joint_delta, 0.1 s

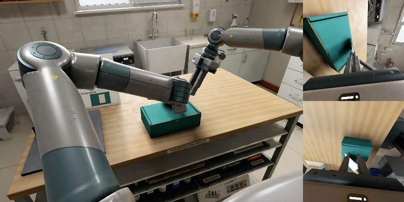R joints 115 32 -110 78 -49 73 -55, 689 -132 145, -2 42 -91, -100 -6 -1, 27. L joints 118 20 -110 124 -134 66 25, 646 -37 150, 78 -29 -55, 58 4 81, 0. Torso joints 570. Base. Camera 17 220 539, 84 -20 -51, -26 -97 -5

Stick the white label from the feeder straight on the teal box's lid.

R500498500500500499502500 L467480479535431553556501 B500500500
